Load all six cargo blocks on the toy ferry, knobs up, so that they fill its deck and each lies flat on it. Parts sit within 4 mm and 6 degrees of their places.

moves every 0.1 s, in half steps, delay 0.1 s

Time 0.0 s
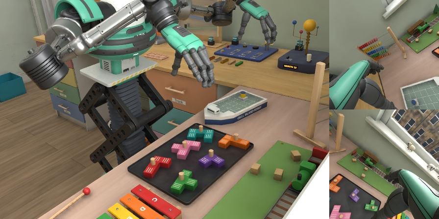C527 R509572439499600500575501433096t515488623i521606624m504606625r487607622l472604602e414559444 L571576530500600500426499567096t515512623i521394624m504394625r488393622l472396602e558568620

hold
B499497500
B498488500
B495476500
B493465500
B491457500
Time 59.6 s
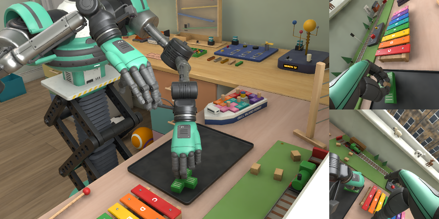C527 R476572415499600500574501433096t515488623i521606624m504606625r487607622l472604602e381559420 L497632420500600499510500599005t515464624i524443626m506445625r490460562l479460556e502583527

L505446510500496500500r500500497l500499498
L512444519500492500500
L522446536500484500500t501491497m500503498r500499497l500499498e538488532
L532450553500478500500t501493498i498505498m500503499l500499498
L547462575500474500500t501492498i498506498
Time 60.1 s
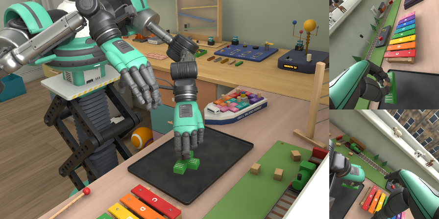C527 R476572415499600500574501433096t515488623i521606624m504606625r487607622l472604602e381559420 L501619425501600499502501600005t515464624i524443626m506445625r491459558l479459553e507580531

L556476590502474502500t501490497m500504498r499499499l500499498
L563488598502474502500t501489497i499507498
L563496600502472500500r499499499
L561500600502472500500i498507497r500498499
L561502600502474500500
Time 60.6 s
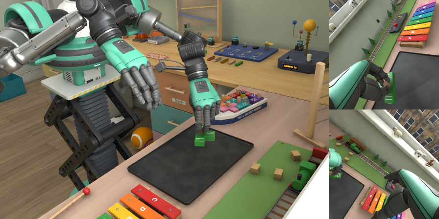C527 R476572415499600500574501433096t515488623i521606624m504606625r487607622l472604602e381558420 L515614448501600499479501598005t515464624i524443626m506445625r490458556l478458551e518583552

L563502600500474502500e523496596
L563502600500472502500
L563500600502472500500
L561500598502474500500
L561500598502474500500
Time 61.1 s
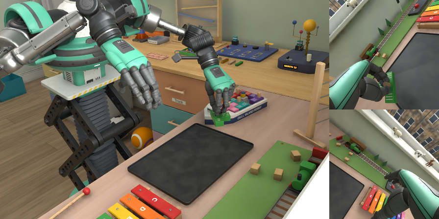C527 R476572415499600500574501433096t515488623i521606624m504606625r487607622l472604602e381559420 L530614473501600500456501590005t515464624i523442625m506445625r490457556l478458551e523582576

L561500598500474502500
L561500600500474500500
L561500600502474500500e492456587
L561502598502472500500e489450582
L561504598502472502500
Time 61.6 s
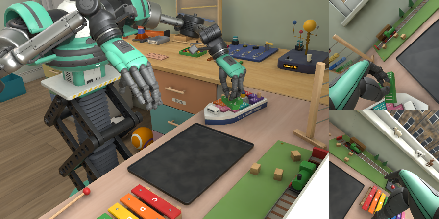C527 R476571415499600500574501433096t515488623i521606624m504606625r487607622l472604602e381559420 L546614499501600500437500577005t515464624i523442625m506445625r490457556l478458551e521575600

L561508598500474500500
L561510596500474500500
L551512583500474500500
L539510566502474500500
L527508543502480500500
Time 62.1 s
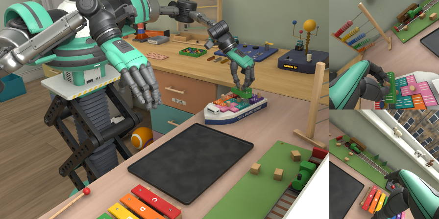C527 R476571415499600500574501433096t515488623i521606624m504606625r487607622l472604602e381559420 L560617522500600500420500560005t515464624i523442625m506445625r490457556l478458551e516561617

L517506526502486500500
L508504513500494500500
L503500506
hold
hold
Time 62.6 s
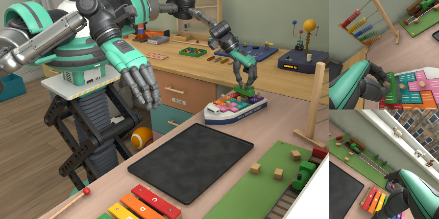C527 R476572415499600500574501433096t515488623i521606624m504606625r487607622l472604602e381559420 L563618527500600501415500553005t515464624i523442625m506445625r490457556l478458551e515558620

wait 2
L500504500500502498500
L500512500498502496500
L500522502
L498528502
L500526500t500489497m500503499
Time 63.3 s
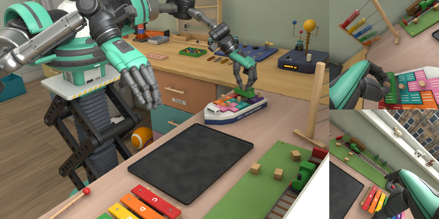C527 R476572415499600500574501433096t515488623i521606624m504606625r487607622l472604602e381559420 L563620527502600500416502554005t515464624i523442625m506445625r490457556l478458551e514558621

L500518500
L500508500
hold
hold
hold
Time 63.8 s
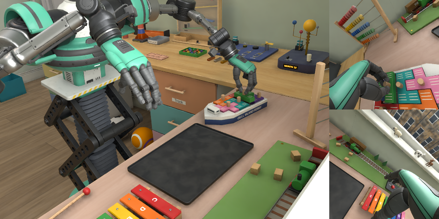C527 R476572415499600500574501433096t515488623i521606624m504606625r487607622l472604602e381559420 L563624527502600500416502554005t514463624i523442625m506444625r490457556l478458551e514559620

L500498500500498500500
L500498500502494500500
L498500498502492500500
hold
L500502500
L500506502
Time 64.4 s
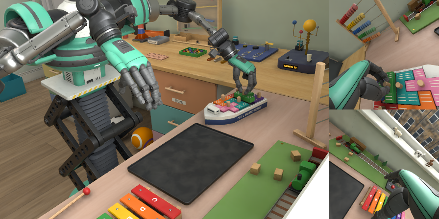C527 R476572415499600500574501433096t515488623i521606624m504606625r487607622l472604602e381559420 L563624527502600501414501551005t514463624i523442625m506444625r490457556l478458551e515561619

L498508500
L498506498
L498506498
L498508498
L500510500
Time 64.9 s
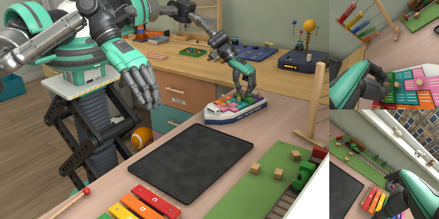C527 R476572415499600500574501433096t515488623i521606624m504606625r487607622l472604602e381559420 L562626527502600501414501551005t514463624i523442625m506444625r490457556l478458551e515561619

L502510500
L500512502
L500512500
L500508500
hold
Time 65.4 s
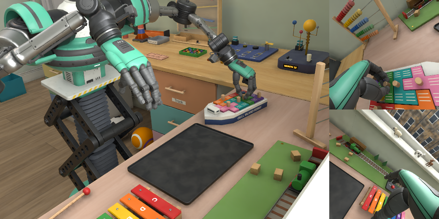C527 R476572415499600500574501433096t515488623i521606624m504606625r487607622l472604602e381559420 L563629527502600501414501551005t514463624i523442625m506444625r490457556l478458551e515563619

hold
Lt501492497i499506498
Lt500497499i500502499m500501499
L500498500t500501500i500499500m500499500
L500496500t500501500i500498500m500498500
L500488500t500502500i500498500m500498500
L500478502t500502500i500498500m500497500
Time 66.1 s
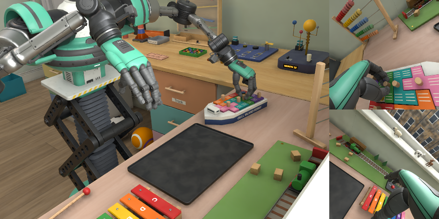C527 R476572415499600500574501433096t515488623i521606624m504606625r487607622l472604602e381559420 L563629527502600501414501551008t514465625i524441626m506443626r490457556l478458551e515563619

L498462500t500505500i500495500m500493500r500501501l500501501
L498448500t501506500i500494500m500493500r500501502l501503503
L492438505i500497500r500502506l500501504
L481434510t501501500m500499500r500501504l501502504
L464436518t501505500i500496500m500495500r500502506l500501505
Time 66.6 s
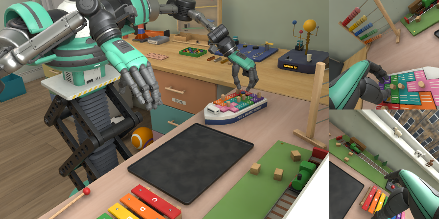C527 R476572415499600500574501433096t515488623i521606624m504606625r487607622l472604602e381559420 L562619527502600501414501551021t514471625i524435625m506435625r490458558l478460553e515558620

L452442523t500510500i500490500m500489500r500501505l500500503
L458456521t500515500i500485500m500485500l500500503
L471470513
L487486506r500500501
Ll501500501
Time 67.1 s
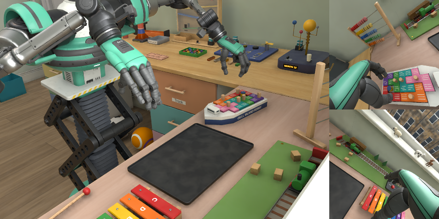C527 R476571415499600500574501433096t515488623i521606624m504606625r487607622l472604602e381559420 L553606531502600501414501551048t515484625i524421626m506421625r490460565l478461558e510546626

hold
hold
hold
hold
hold
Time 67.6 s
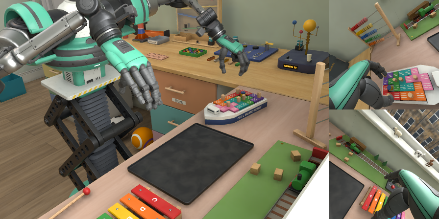C527 R476572415499600500574501433096t515488623i521606624m504606625r487607622l472604602e381559420 L552606532502600501414501551052t515487624i524420625m506420625r490460566l479461559e510545626

hold
hold
hold
hold
hold
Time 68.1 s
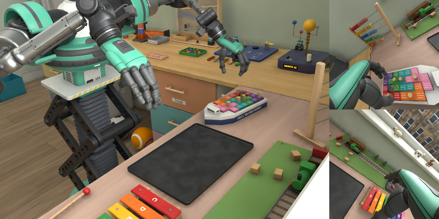C527 R476572415499600500574501433096t515488623i521606624m504606625r487607622l472604602e381559420 L553606532502600501414501551052t515487624i524420625m506420625r490460566l479461559e510545626

done
